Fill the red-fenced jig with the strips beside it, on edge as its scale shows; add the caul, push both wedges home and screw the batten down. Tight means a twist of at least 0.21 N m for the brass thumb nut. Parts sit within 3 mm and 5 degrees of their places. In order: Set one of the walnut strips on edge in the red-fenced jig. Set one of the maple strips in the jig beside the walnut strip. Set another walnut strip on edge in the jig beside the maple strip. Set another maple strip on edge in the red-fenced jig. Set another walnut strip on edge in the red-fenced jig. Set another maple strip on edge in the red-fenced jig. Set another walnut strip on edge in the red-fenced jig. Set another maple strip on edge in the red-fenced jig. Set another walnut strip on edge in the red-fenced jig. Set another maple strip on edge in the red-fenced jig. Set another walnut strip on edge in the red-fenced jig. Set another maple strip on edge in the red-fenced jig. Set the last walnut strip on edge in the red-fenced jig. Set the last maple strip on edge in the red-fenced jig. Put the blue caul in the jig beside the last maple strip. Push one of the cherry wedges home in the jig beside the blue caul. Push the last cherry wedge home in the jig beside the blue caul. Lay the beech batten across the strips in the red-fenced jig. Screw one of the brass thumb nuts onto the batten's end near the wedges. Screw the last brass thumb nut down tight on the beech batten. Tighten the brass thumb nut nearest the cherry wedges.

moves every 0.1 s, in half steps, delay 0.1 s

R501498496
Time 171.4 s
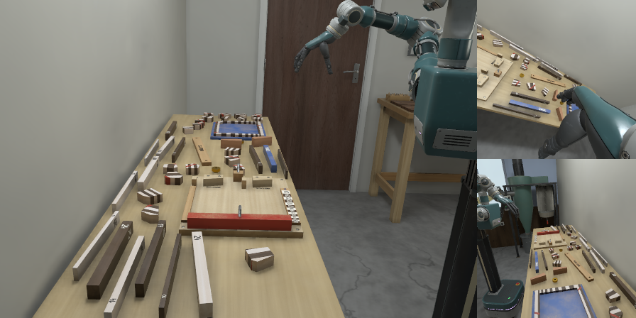C519 R570536610500600500404500527096t515488623i521606624m504606625r487607622l472604602e672503625

hold
Ri501500500r500489501l500498501
Ri502500500m501500500r500458494l502476507
Ri502500500m502500500r502437467l506446496
Rm502500500r503450448l507439468
Rl505462455
Rl501489465
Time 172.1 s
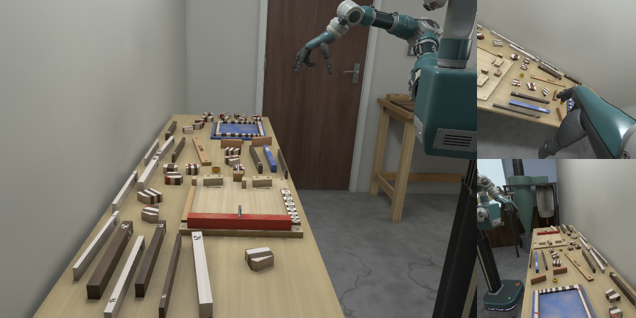C519 R570536610500600500404500527096t515488623i523606624m506606625r490540580l478541586e672503625

Rl500500486
Rr500501495l501500495
Rl501501497
R502500501l500501497
R505500504499502502500l500501499
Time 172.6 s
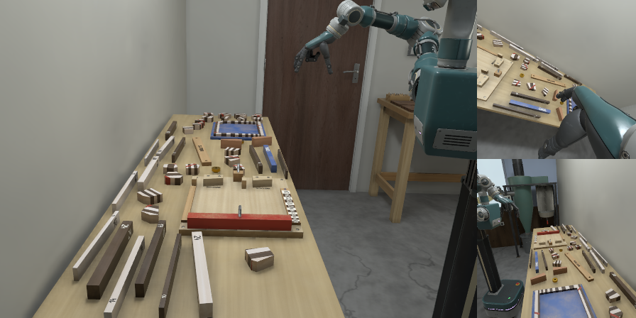C519 R570536610500600500404500527096t515488623i523606624m506606625r490540567l479538561e672504625

R508502509e511514504
R508502513499504504500e514516503
R509504516497504503500e516520503
R511506518497504503500e517524506
R510508520496506505500e519528506
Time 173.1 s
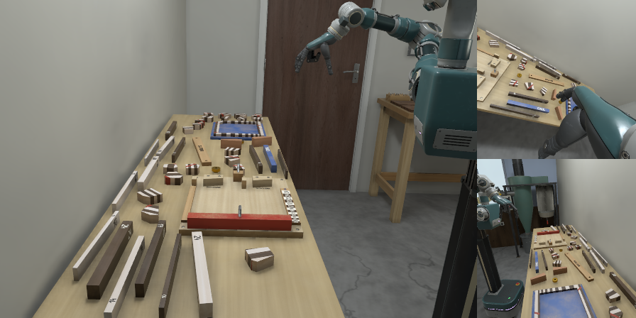C519 R571538614497600498405498530096t515488623i523606624m506606625r490541566l479539560e675508626

R511510523496506505500e519532506
R511514523494504504500e519536506
R509516522494504506500
R506518521494504506500
R502522518494504506500e512540508
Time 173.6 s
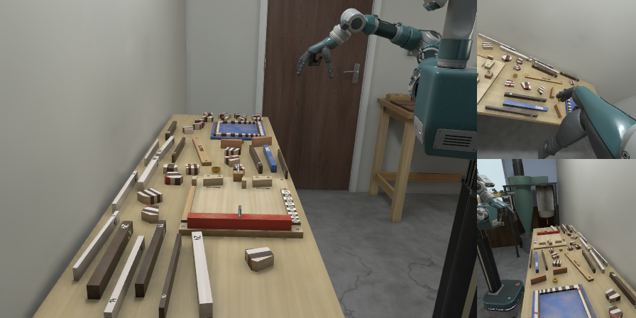C519 R574541621492599493406495535096t515488623i523606624m506606625r490541566l479539560e680517628

R502524513494502506500e509546510
R497526509494500506500e505548510
R492528506494498506500e499546510
R487528502494496504500e494542511
R483526494494494504500e488538511
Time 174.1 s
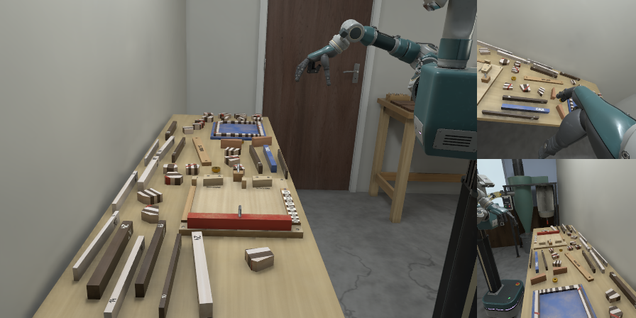C519 R573548625486598487407492536096t515488623i523606624m506606625r490541566l479539560e681527630

R479526488496494505500e486536510
R474524485496492505500e482530511
R470524481499490504500e477528513
R470520477501490503500e473522512
R469518473501488503500e471516511
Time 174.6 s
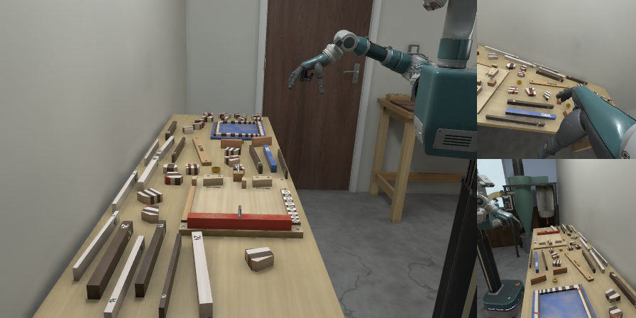C519 R566556622483597481405490530096t515488623i523606624m506606625r490541566l479539560e675537634

R467516472503488503500e470512509
R467510472505488504500e470510509
R470508471506488502500e470506509
R472506471508488501500
R475504475510490501500
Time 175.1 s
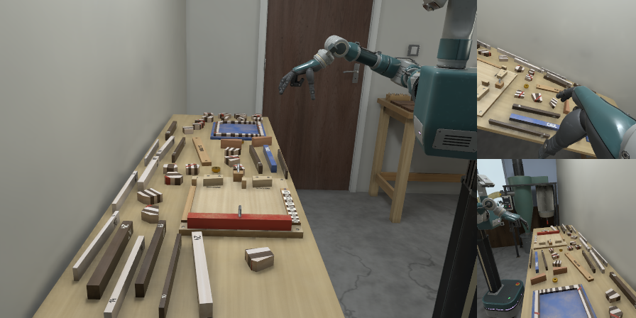C519 R556560615484597483402487517096t515488623i523606624m506606625r490541566l479539560e663541637

R476502477510490501500
R480500478511490499500
R481500481511492499500
R484498484511492499500
R487496487510494501500
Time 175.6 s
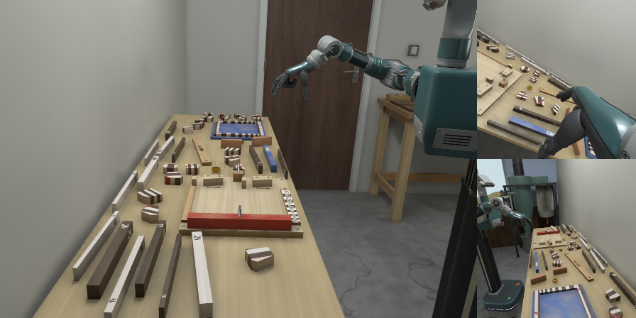C519 R550561610485599492401486507096t515488623i523606624m506606625r490541566l479539560e654543638

R491496490510496501500
R492498493508496501500
R494498494506496500500
R496496494506498500500
R497496495506498500500
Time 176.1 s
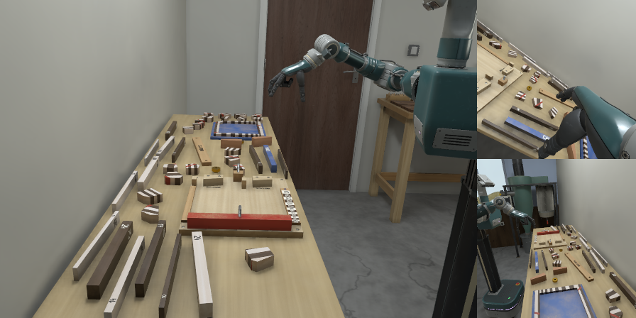C519 R547560609485599499401485501096t515488623i523606624m506606625r490541566l479539560e650544638

hold
Re508474501
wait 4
R502498494
Re508474501
R502498494
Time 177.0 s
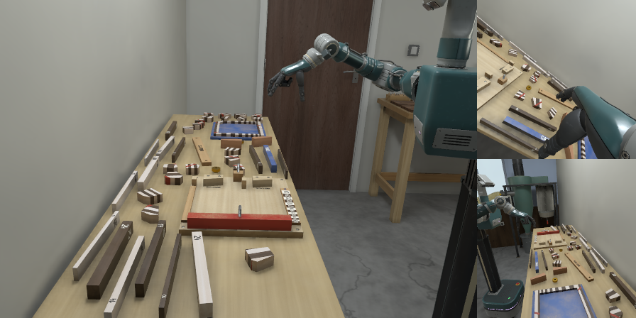C519 R547560608485599500401485500096t515488623i523606624m506606625r490541566l479539560e649544638

hold
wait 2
R501504496
R501516496e502516501
R501530498e503534499
R501540498e504536501
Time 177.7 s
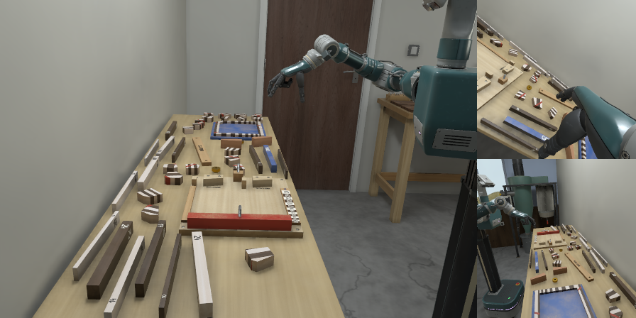C519 R547563608485599501401485500096t515488623i523606624m506606625r490541566l479539560e649548638

R501548498e506538500
R503546497e504546499
R503546497e502546501
R501544496e502544501
R501540498e500544500
